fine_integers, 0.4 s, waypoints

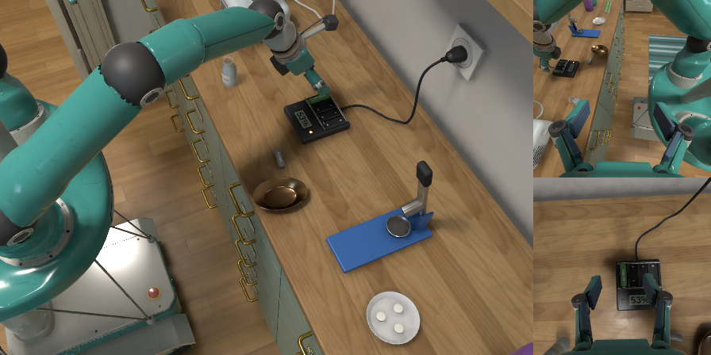R 731 -61 99, 52 -1 -86, 0 -100 1, 66. L 357 145 288, 12 -75 -65, -99 -10 -6, 96. Camera 327 -723 903, 21 49 -84, 92 -40 0
73115,-6099,9893,30209,-51,8384,6565,35676,14504,28785,18063,-16724,8893,9598

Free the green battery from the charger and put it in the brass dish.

74781,-6401,6345,30210,-45,8533,2219,35634,14541,28816,18067,-16743,8889,9600
